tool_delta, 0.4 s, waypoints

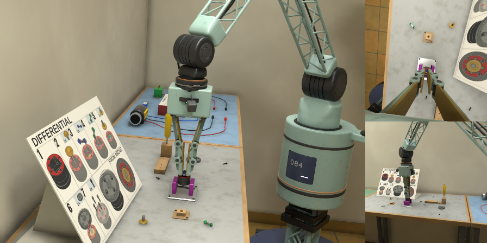R 43 498 1261, 0 100 0, -99 0 10, 9. Base. Camera 584, 2 28 96, 100 -7 0

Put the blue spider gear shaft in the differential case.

R500500502500500500491 B500500500
